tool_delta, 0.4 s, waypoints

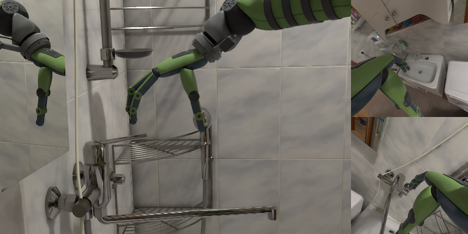R -21 197 912, -17 99 1, -99 -17 2, 118, tips 15 -28 141, 23 110 144, 6 110 144. L 226 47 59, 0 100 0, 77 0 63, 118, tips 15 27 141, 23 -110 144, 6 -110 144. Camera 531, -1 20 98, 100 3 0

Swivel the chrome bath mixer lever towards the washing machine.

R506494537 L500500500
